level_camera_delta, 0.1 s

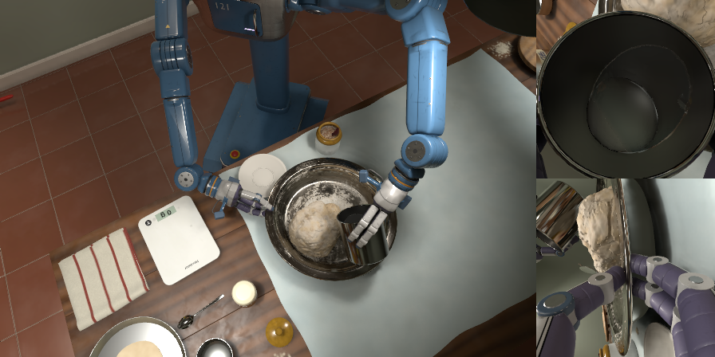R -51 944 373, 91 25 -32, -25 97 3, 0, tips 0 -7 145, 12 8 146, -12 6 146. L 183 843 276, -45 78 -44, 42 61 67, 94, tips 0 57 145, 12 -54 146, -12 -54 147. Camera 997, -5 90 44, 100 5 0

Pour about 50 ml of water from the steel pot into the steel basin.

R499501500500500500501t500524486i500478487m500482491 L500499500500500500485t500468498i500525498m500524499
